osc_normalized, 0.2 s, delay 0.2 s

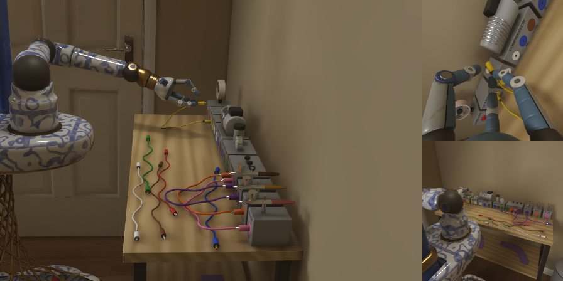R 568 274 143, 90 -27 -34, -33 9 -94, 16, tips 0 -32 146, 7 4 149, -7 4 149. Base. Camera 405 -1501 660, 13 93 -35, 99 -11 6

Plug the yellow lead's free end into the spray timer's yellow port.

[0.019, 0.048, -0.184, 0.007, 0.153, 0.169, 0.98, 0.000, 0.000, 0.000, 0.000, 0.000, 0.000, 0.000, 0.000, 0.000, 0.000, 0.000, 0.000]
